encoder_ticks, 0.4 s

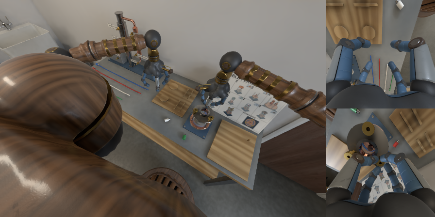R joints 15 82 -87 98 82 -94 80, 616 95 1030, 0 0 -100, 100 5 0, 22, tips 0 -22 179, 19 -9 178, 9 20 178, -21 9 178. L joints 82 84 -89 121 85 -94 89, 534 448 1049, 0 0 -100, -64 -76 0, 84, tips 0 52 179, 52 0 179, 0 -52 179, -52 0 179. Torso joints 377. Camera 94 48 1611, 45 35 -82, 61 -79 0
2214,2977,1057,3163,2979,980,2956,22,0,-22,179,19,-9,178,9,20,178,-21,9,178,2980,3001,1038,3430,3017,977,3063,84,0,52,179,52,0,179,0,-52,179,-52,0,179,377

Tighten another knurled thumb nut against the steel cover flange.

2217,3015,1093,3194,3025,947,2984,54,0,-39,179,39,-2,179,2,39,179,-39,2,179,2981,3001,1038,3431,3018,977,3063,84,0,52,179,52,0,179,0,-52,179,-52,0,179,377
